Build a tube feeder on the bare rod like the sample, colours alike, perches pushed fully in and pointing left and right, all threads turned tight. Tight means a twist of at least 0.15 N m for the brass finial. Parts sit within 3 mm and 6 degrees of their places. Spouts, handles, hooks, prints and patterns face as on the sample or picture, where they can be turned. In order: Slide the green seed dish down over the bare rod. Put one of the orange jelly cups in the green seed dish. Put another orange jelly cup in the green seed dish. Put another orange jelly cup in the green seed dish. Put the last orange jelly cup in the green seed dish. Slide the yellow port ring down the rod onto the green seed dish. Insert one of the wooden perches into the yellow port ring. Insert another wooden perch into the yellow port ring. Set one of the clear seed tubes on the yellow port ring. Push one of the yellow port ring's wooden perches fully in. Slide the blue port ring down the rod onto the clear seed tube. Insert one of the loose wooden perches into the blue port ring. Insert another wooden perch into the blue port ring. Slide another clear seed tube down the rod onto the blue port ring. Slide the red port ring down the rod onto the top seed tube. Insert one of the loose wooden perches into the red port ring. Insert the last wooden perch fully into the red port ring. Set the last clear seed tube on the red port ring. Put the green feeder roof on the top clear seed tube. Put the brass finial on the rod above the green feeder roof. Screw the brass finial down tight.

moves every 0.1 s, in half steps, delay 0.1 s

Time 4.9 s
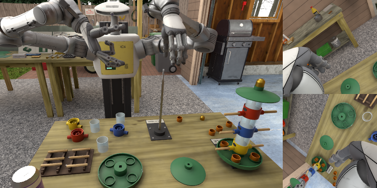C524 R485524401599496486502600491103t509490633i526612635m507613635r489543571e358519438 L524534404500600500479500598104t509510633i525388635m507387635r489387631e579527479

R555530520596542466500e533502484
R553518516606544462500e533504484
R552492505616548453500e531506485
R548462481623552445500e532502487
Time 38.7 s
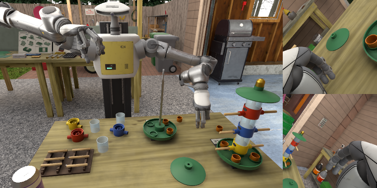C524 R455534408543586473573450454060t512513634i526589636m507589635r489543572e333500467 L573612422513599496518502598041t514478634i526421635m507420636r489457571e607565531

L596504528500522493500
L591504529500520493500
L572502522500516493500
L550500516499512496500
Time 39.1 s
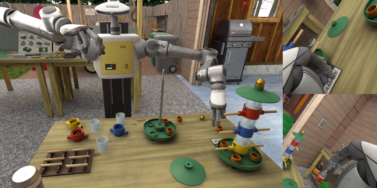C524 R455534408543586473573450454060t512513634i526589636m507589635r489543572e333500467 L594613427518598493533500594041t514478634i526421635m507420636r489457571e609556541

L526498509500506497500
hold
hold
hold
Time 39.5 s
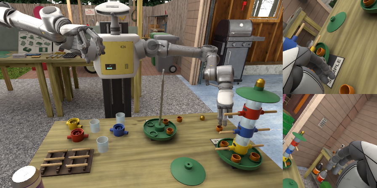C524 R455534408543586473573450454060t512513634i526589636m507589635r489543572e333499467 L599614428519598493537500593041t514478634i526421635m507420636r489457571e609555542

L492518503
L488536504
L491540501
L496532501499500498500t500497500i500502500m500502500
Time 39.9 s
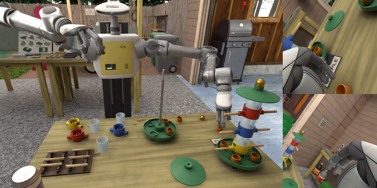C524 R455534408543586473573450454060t512513634i526589636m507589635r489543572e333499467 L597619429519598493537500593041t514478634i526421635m507420636r489457571e609558541

L497520502t501494500i500505500m500506500
L498510504i500505500
Lt501495500i500505500m500506500
L498500501t501496500i500505500m500506500
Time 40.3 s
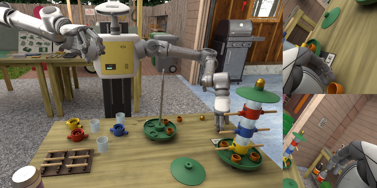C524 R455534408543586473573450454060t512513634i526589636m507589635r489543572e333499467 L597623429520598492537500593030t515472634i526426635m507426636r489457571e609560542

Lt501496500i500505500m500506500
Lt501496500i500505500m500506500
Lt500501500i500506500m500501499
Lt500495498i499502499m500502498
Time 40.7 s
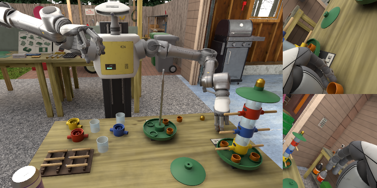C524 R455534408543586473573450454060t512513634i526589636m507589635r489543572e333499467 L597623429520598492537500593023t515470635i526431636m507432636r489457571e609560542

L497494502t501489497i499503499m500504498r500499497
L482480505502500499500t501489498i499502499r500500497
L464464511506502498500t501491498i499504499r500500497
L433464520509502496500t501491498i499505498m500505498r500500497
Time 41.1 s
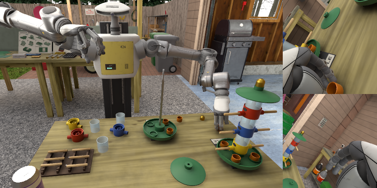C524 R455534408543586473573450454060t512513634i526589636m507589635r489543572e333499467 L594620430520598494537498593021t515469634i526430636m507431635r489456568e609558541

L408470526513502494500t501490497i499506498r500500497
L396472527514504492500t501489497m500506498r500500497
L395472528515504494500t501488497r500499497
L396472527515504494500t501488497r500499497
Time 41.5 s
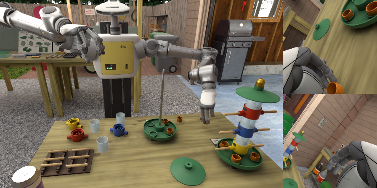C524 R455534408543586473573450454060t512513634i526589636m507589635r489543572e333499467 L573614436525597503539487591021t515468634i525431635m507432635r489456564e608558536

L398474528515504494500t501488497r500499497
L395474528515504494500t501488497
L395474528515504494500t501488497i499506498r500499498
L395472528515504494500t500488497
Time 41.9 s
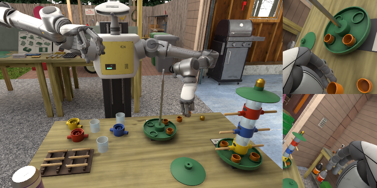C524 R455534408543586473573450454060t512513634i526589636m507589635r489543572e333499467 L551608442531594512540475588021t515468634i525431635m507432635r489455561e605561523

L394474526515504494500t500488497r499499499
L393478522514504495500t500488497
L393482515511504495500t500488497r500499500
L393486505508504497500t500488497e439508393
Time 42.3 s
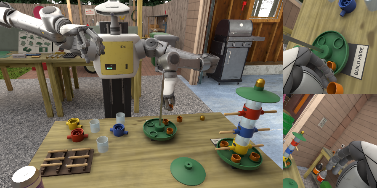C524 R455534408543586473573450454060t512513634i526589636m507589635r489543572e333499467 L531604447535592519541466585021t515468634i525431635m507432635r489454560e596564502

L394492496504506499500t500488497
L408498487500508503500t500488497
L426500479495508506500t500488497
L456502470485510510500t500488497
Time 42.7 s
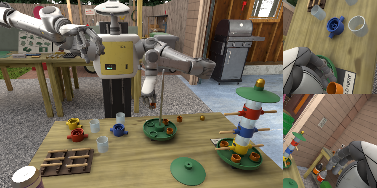C524 R455534408543586473573450454060t512513634i526589636m507589635r489543572e333499467 L510603445536591519545465582021t515468634i525431635m507432635r489453560e584567485

L483506463479510515500t500488497
L510510456474512518500t500488497
L525512453471512521500t500488497
L529516458472510520500t500488497
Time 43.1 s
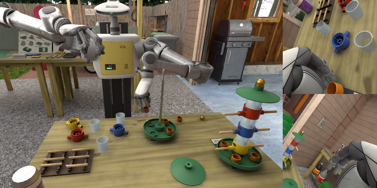C524 R455534408543586473573450454060t512513634i526589636m507589635r489543572e333499467 L507605435527596502555483582021t515468634i525431635m507432635r489453560e587573491

L527522466477508516500t500488497
L518534480487506509500t500488497
L510540493492502503500t500488497
L503526498t500488497
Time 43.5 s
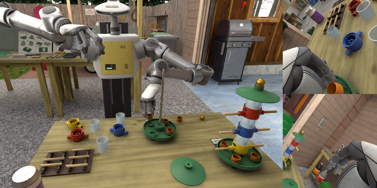C524 R455534408543586473573450454060t512513634i526589636m507589635r489543572e333500467 L510611428517598489560499580021t515468634i525431635m507432635r489453560e590581500

L501508502t500488497
Lt500488497
Lt500488497
Lt500488497
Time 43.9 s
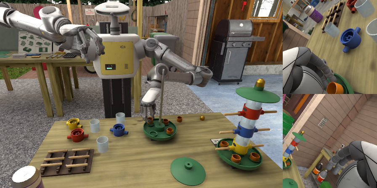C524 R455534408543586473573450454060t512513634i526589636m507589635r489543572e333499467 L511613428517598488560500580021t515468634i525431635m507432635r489453560e590582501

Lt500488497
Lt500488497
L501498502t500488497
Lt500488497
Lt500488497
Lt499488497
Lt499488497
L501502502t499488497
L503508500t499488497
L503510500t499488497
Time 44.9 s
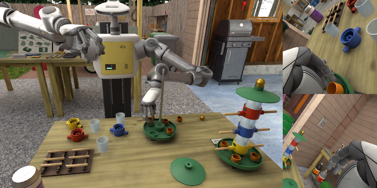C524 R455534408543586473573450454060t512513634i526589636m507589635r489543572e333499467 L511614428517598488560500580021t515469634i525431635m507432635r489453560e590582502

L500510500t499488497
L498510501t499488497
L498510501t499488497
L500506503t499488497
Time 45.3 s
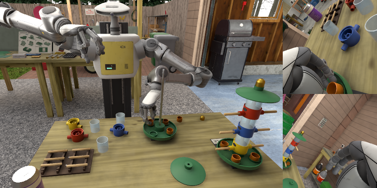C524 R455534408543586473573450454060t512513634i526589636m507589635r489543572e333499467 L511617428517598488560500580021t515469634i525431635m507432635r489453560e590584502

Lt499488497
L501500502t499488497
Lt499488497
Lt499488497
Lt499494498i500503499m500503499
L500498503t500499500i500500501m500501500
Lt500501500i500499500m500499500
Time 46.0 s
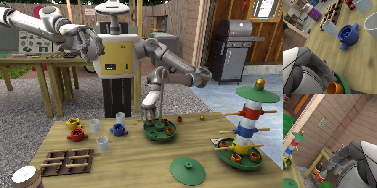C524 R455534408543586473573450454060t512513634i526589636m507589635r489543572e333499467 L511617428517598488560500580023t515470634i526430636m507432636r489453560e590584502

hold
Lt500501500i500499500m500499500
Li500498500m500498500
Lt499505500i500495500m500494500
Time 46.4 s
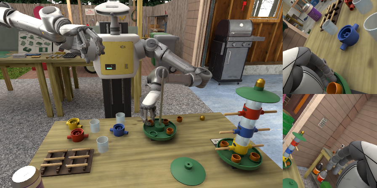C524 R455534408543586473573450454060t512513634i526589636m507589635r489543572e333499467 L511617428517598488560500580026t515471634i526428635m507429635r489453560e590584502

Lt499505500i500494500m500492500r500502505
L500484500i500496500m500494500
L498466501r500501506
L482460515r500501506
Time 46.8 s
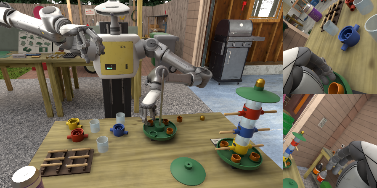C524 R455534408543586473573450454060t512513634i526589636m507589635r489543572e333499467 L511614428517598488560500580037t514476634i526423635m507422635r489455566e590582501

L457464536r500501505
L463474545500502500500t500502500i500497500m500498500
L494484543500506500500r500501502
L538492537500508500500t500502500
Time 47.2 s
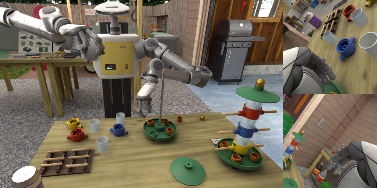C524 R455534408543586473573450454060t512513634i526589636m507589635r489543572e333499467 L505608436517598487561500579040t514477634i526421635m507421635r489456571e590581500

L578496531500510500500
L599498526501514502500
L603500525501514502500
L602500526502512499500
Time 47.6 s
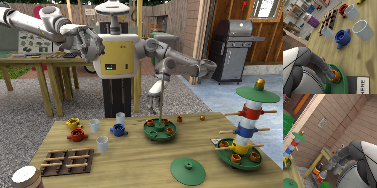C524 R455534408543586473573450454060t512513634i526589636m507589635r489543572e333500467 L527608442515598485569500572041t514478634i526420635m507420635r489457572e603570521

L601498525502512499500
L599498523500512500500
L599500523500512500500
L575516520502512499500
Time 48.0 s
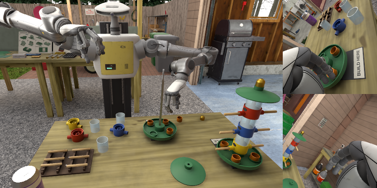C524 R455534408543586473573450454060t512513634i526589636m507589635r489543572e333500467 L549608447514598484576500565041t514478634i526420635m507420635r489457572e609552542

L542536512502510499500
L518534505500506500500
L504514502
hold
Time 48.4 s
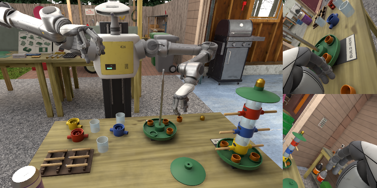C524 R455534408543586473573450454060t512513634i526589636m507589635r489543572e333500467 L553614447513598483578500562041t514478634i526420635m507420635r489457572e610550545

L498498504
hold
hold
L496518505
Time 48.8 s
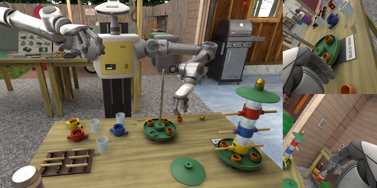C524 R455534408543586473573450454060t512513634i526589636m507589635r489543572e333499467 L552614448513598484578500562041t514478634i526420635m507420635r489457572e610550545

L491536509
L493540507500502500500
L496532505t500498500i500502500m500502500
L498520501t501495500i500505500m500505500
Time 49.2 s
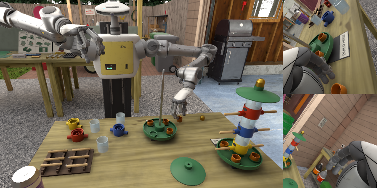C524 R455534408543586473573450454060t512513634i526589636m507589635r489543572e333499467 L552622449513598484579500562041t514478634i526421635m507421635r489457572e609555545

L498510501t501495500m500505500
Lt501495500i500505500m500505500
Lt501496500i500505500m500505500
Lt501496500i500505500m500505500
